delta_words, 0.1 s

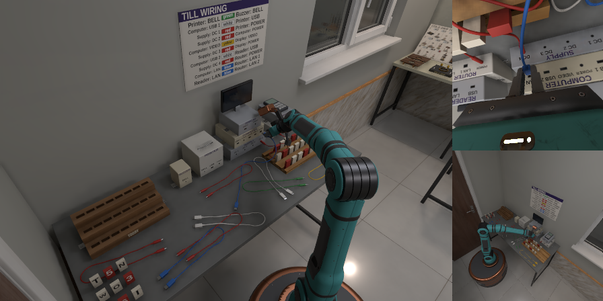R 223 899 1206, -43 74 52, -77 0 -64, 14. Camera 1807, 0 64 77, 100 0 0

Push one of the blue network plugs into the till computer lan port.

R left 2 up 1 away 1 close 14
